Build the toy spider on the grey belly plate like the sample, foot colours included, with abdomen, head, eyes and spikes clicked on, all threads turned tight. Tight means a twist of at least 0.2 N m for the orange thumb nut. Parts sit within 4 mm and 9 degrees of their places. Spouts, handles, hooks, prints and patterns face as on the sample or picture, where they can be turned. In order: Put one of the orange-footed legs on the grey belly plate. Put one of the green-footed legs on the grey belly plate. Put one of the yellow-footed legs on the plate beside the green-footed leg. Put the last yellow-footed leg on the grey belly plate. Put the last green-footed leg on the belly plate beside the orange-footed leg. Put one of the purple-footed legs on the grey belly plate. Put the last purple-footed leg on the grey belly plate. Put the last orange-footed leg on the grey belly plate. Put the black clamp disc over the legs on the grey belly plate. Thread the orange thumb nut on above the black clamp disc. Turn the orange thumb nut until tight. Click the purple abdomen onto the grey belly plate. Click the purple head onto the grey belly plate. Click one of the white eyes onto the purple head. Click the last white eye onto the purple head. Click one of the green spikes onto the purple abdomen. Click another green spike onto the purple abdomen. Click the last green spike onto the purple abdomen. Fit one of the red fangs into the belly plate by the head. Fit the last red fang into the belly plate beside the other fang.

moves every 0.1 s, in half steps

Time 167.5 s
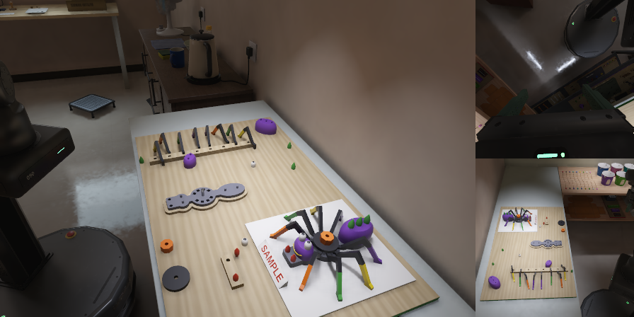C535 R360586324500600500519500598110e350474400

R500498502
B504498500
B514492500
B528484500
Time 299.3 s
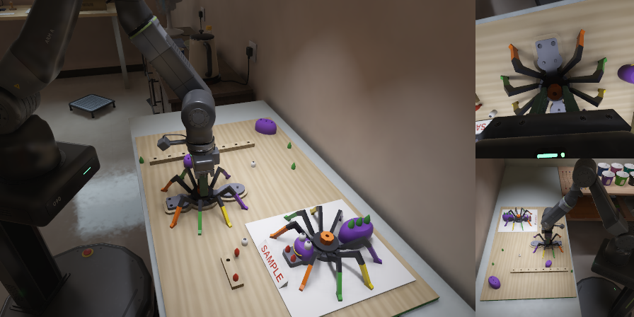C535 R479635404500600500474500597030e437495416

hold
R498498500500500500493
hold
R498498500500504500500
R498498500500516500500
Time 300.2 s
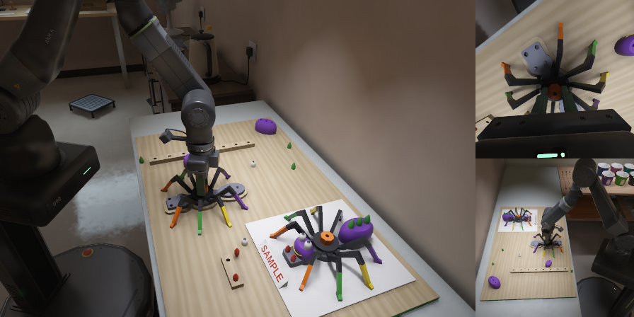C535 R479635403500600500518500598027e437495416

R498498500500592500500
R498498500500592500500
R498498500500592500500
R498498500500592500500
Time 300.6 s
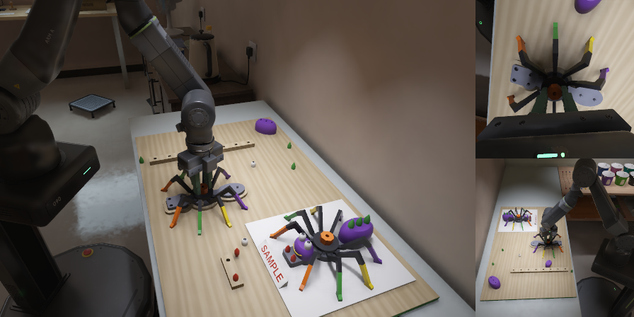C535 R479635403500600500578500563027e437495416

R498498500500594500500
R498498500500594500500
R498498500500588500500
R498498500500554500500
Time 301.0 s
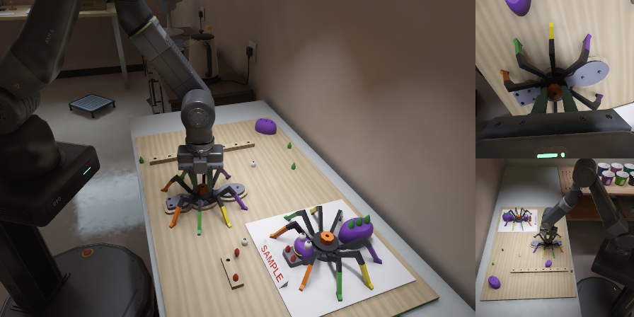C535 R479635403500600500600500499027e437495416

R498498500500520500500
hold
hold
R498498500500528500500
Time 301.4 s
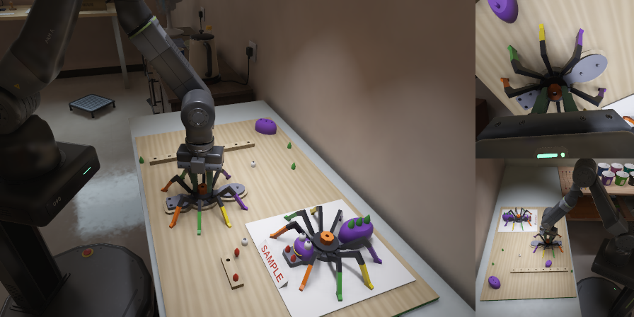C535 R479635403500600500600500491027e437495416

R498498500500554500500
R498498500500564500500
R498498500500560500500
R498498500500538500500
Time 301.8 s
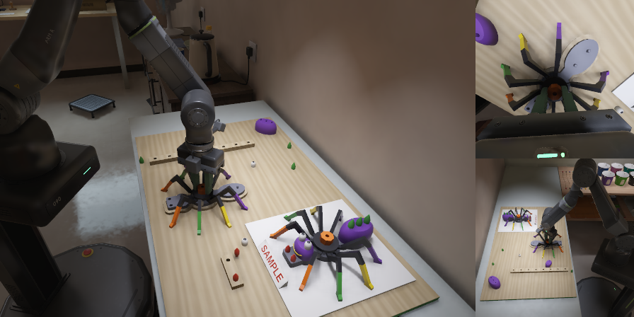C535 R479635403501600500588499453027e437495416

R498498500500518500500
hold
hold
R498498500500530500500
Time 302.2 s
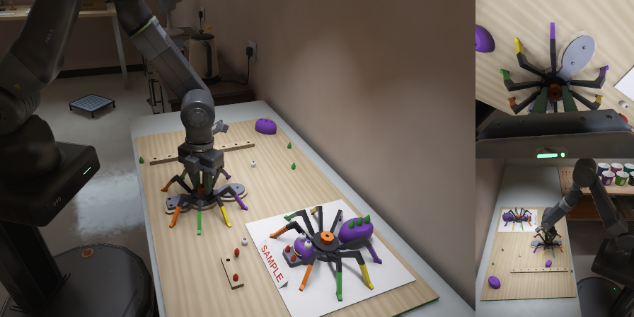C535 R479635403501600500585499448027e437495416

R498498500500556500500
R498498500500566500500
R498498500500564500500
R498498500500544500504
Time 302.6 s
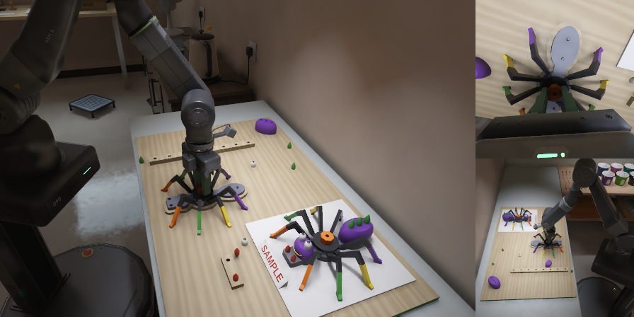C535 R479635403500600499558499419027e437495416

hold
hold
hold
hold
hold
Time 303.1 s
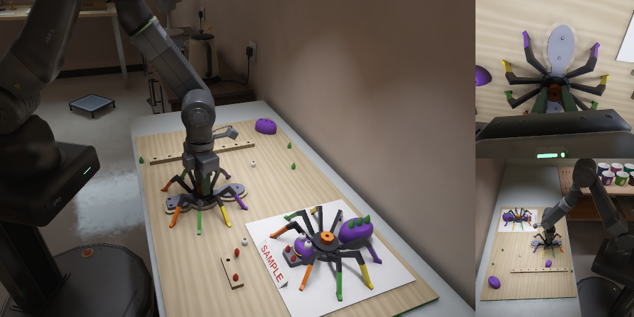C535 R479635403500600499554499416027e437495416

R498498500502542500500
R498498500502570500500
R498498500500552500504
hold
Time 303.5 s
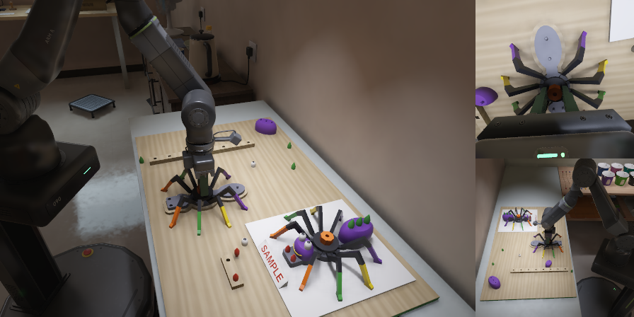C535 R480635403500600500526500403029e437495416

hold
R496498500
hold
hold
R496498500500504500510
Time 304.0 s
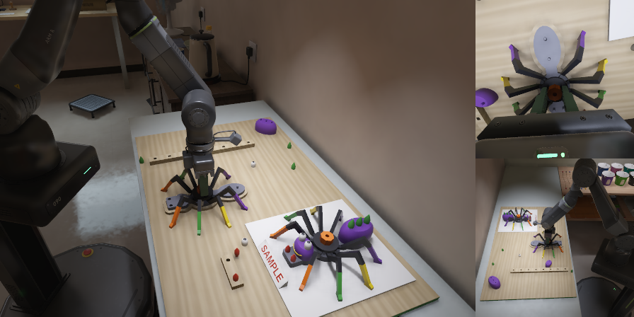C535 R480635403500600500525500403029e437495416

R496498500500504500509
hold
hold
hold
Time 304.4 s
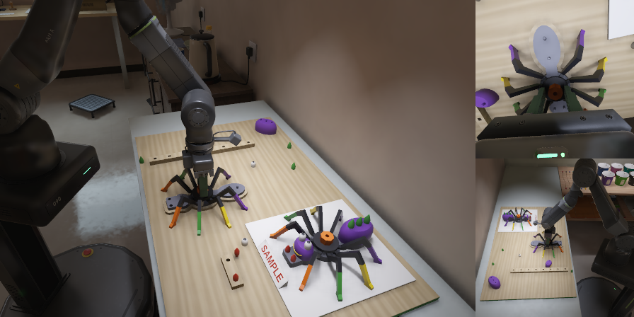C535 R479635403500600500523500403038e437495416

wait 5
R498500498
hold
hold
hold
R498480500
R498462500
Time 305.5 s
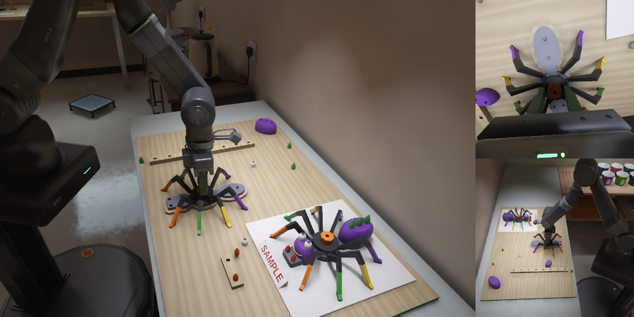C535 R479633403500600500523500403038e436494416

R500446504500498500500
R505440514500496500500
R518458537500488500500
R529484560500478500500
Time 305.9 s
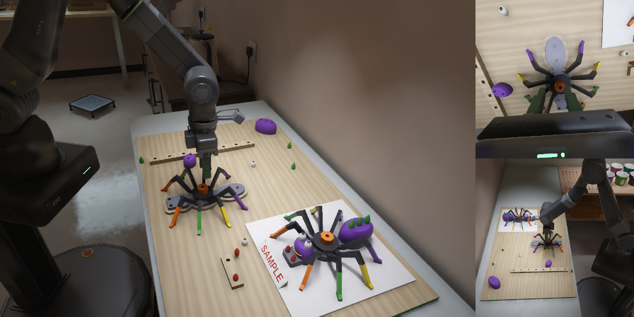C535 R482623409500600500530500405038e429488417

R540496580500470500500
R547498592500468500531
R547500596500466500500
R547500596502466500500
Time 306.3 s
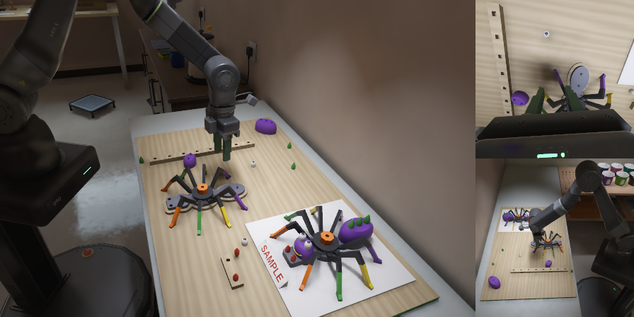C535 R493623430500600499553499415052e432493428

R547498596502466500500
R547498596500466500500
R547498596500466500500
R547498596502464500500
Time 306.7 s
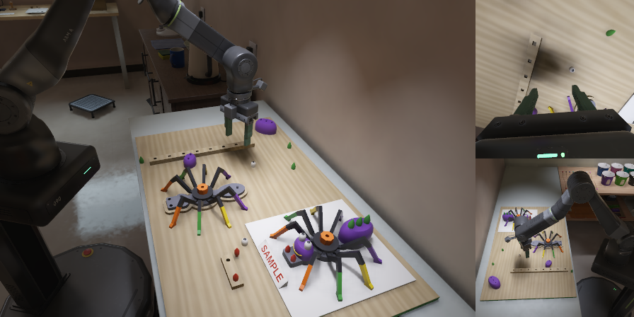C535 R504623451499600499574500432069e437500439

R547498596502464498500
R547498596502466498500
R547498596502466500500
R547498594502466500500
